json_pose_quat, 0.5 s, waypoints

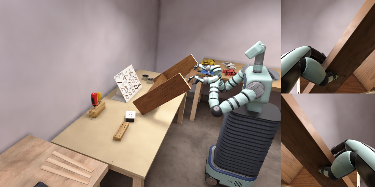R 541 -187 1081, 69 -21 -69, 71 -1 71, 12, tips 12 25 103, 18 50 105, 0 50 104. L 544 152 1082, 70 19 -69, -71 0 -71, 12, tips 15 -25 104, 18 -50 105, 6 -51 105. Base. Camera 407 1737 1787, 30 -83 -47, -93 -36 4
{"right": {"position": [0.541, -0.187, 1.081], "rotation": [0.336, 0.683, 0.617, 0.202], "gripper": 0.012, "thumb": [0.012, 0.025, 0.103], "index": [0.018, 0.050, 0.105], "middle": [0.000, 0.050, 0.104]}, "left": {"position": [0.544, 0.152, 1.082], "rotation": [0.334, -0.675, 0.625, -0.206], "gripper": 0.012, "thumb": [0.015, -0.025, 0.104], "index": [0.018, -0.050, 0.105], "middle": [0.006, -0.051, 0.105]}, "base": [0.000, 0.000, 0.000]}

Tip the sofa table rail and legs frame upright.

{"right": {"position": [0.512, -0.177, 1.163], "rotation": [0.292, 0.685, 0.650, 0.151], "gripper": 0.000, "thumb": [0.017, 0.068, 0.076], "index": [0.016, 0.020, 0.086], "middle": [0.004, 0.034, 0.095]}, "left": {"position": [0.513, 0.163, 1.164], "rotation": [0.295, -0.684, 0.650, -0.150], "gripper": 0.000, "thumb": [0.022, -0.068, 0.074], "index": [0.016, -0.024, 0.089], "middle": [0.004, -0.038, 0.098]}}
